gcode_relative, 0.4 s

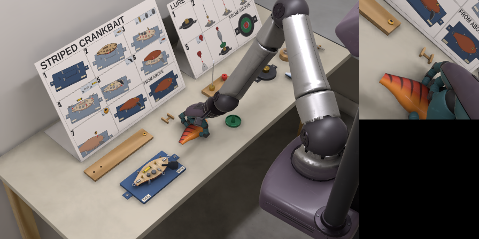R 521 -85 0, -1 0 -100, 100 -8 -1, 32, tips 16 14 110, 15 79 110, 6 43 69, -10 40 61, -21 40 55. Base. Camera -216 1012 1408, 41 -57 -71, -80 -59 1

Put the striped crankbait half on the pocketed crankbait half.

G91 G1 X1.1 Y0.9 Z12.1 A0.0 B0.0 C0.0 S17.0
M100 (middle) 0.0 0.1 -3.4
M100 (ring) 0.1 0.8 -3.1
M100 (little) -0.3 1.1 -2.3
